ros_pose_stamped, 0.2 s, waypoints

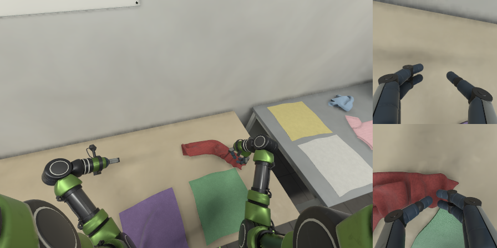R 480 -279 817, -1 -1 -100, -62 -78 2, 7, tips 0 -13 140, 12 11 143, -12 11 143. L 419 371 900, 46 0 -89, 23 -97 12, 45, tips 0 32 146, 12 -31 147, -12 -31 146. Base. Head 0 52. Camera 108 0 1599, 62 0 -78, 0 -100 0
right_pose: {position: {x: 0.4805, y: -0.2794, z: 0.8173}, orientation: {x: 0.944, y: -0.330, z: -0.002, w: 0.008}}
right_gripper: {position: 0.0071}
right_thumb: {thumb_x: 0.0000, thumb_y: -0.0129, thumb_z: 0.1402}
right_index: {index_x: 0.0115, index_y: 0.0111, index_z: 0.1426}
right_middle: {middle_x: -0.0115, middle_y: 0.0115, middle_z: 0.1427}
left_pose: {position: {x: 0.4191, y: 0.3708, z: 0.9001}, orientation: {x: 0.964, y: 0.124, z: 0.233, w: 0.031}}
left_gripper: {position: 0.0454}
left_thumb: {thumb_x: 0.0000, thumb_y: 0.0318, thumb_z: 0.1457}
left_index: {index_x: 0.0115, index_y: -0.0307, index_z: 0.1470}
left_middle: {middle_x: -0.0115, middle_y: -0.0307, middle_z: 0.1465}
base: {forward: 0.0000, left: 0.0000, turn_left: 0.000}
head: {pan: 0.001, tilt: 0.900}

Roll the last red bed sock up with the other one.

right_pose: {position: {x: 0.4795, y: -0.2816, z: 0.8201}, orientation: {x: 0.944, y: -0.328, z: -0.005, w: 0.011}}
right_gripper: {position: 0.0247}
right_thumb: {thumb_x: 0.0000, thumb_y: -0.0227, thumb_z: 0.1456}
right_index: {index_x: 0.0115, index_y: 0.0219, index_z: 0.1465}
right_middle: {middle_x: -0.0115, middle_y: 0.0221, middle_z: 0.1468}
left_gripper: {position: 0.0451}
left_thumb: {thumb_x: 0.0000, thumb_y: 0.0314, thumb_z: 0.1457}
left_index: {index_x: 0.0115, index_y: -0.0300, index_z: 0.1469}
left_middle: {middle_x: -0.0115, middle_y: -0.0303, middle_z: 0.1464}
base: {forward: 0.0000, left: 0.0001, turn_left: 0.000}
head: {pan: 0.004, tilt: 0.901}
